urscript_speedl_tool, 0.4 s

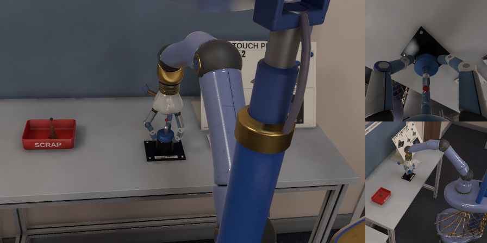R 7 724 1043, 0 100 -1, 94 0 35, 56, tips 0 -36 147, 31 18 146, -31 18 146. Camera 792, 4 54 84, 100 -8 0

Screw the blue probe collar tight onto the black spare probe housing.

speedl(in_tool([0.000, 0.000, 0.002, -0.02, 0.01, -2.04]), a=5)
rq_move(148)
set_thumb([0.000, 0.000, 0.000])
set_index([0.003, 0.002, 0.000])
set_middle([0.000, 0.000, 0.000])
